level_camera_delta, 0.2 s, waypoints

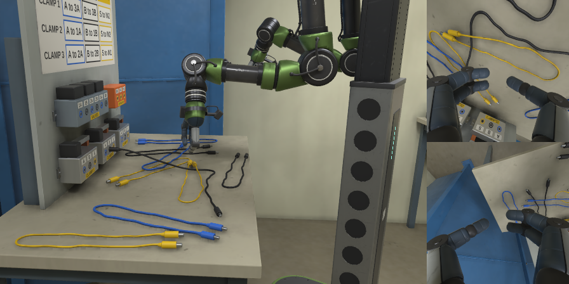R 145 143 1617, -38 92 9, -22 0 -97, 26, tips 0 -22 129, 12 21 131, -12 21 131. L -68 298 1087, -14 97 19, 23 22 -95, 26, tips 0 22 129, 12 -21 130, -12 -21 131. Base. Camera 405, 0 25 97, 100 -1 0

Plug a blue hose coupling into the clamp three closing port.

R500500500500500500501t500500500i500501500m500501500 L485478569505543503500t500500500i500501499m500501499 B500500500
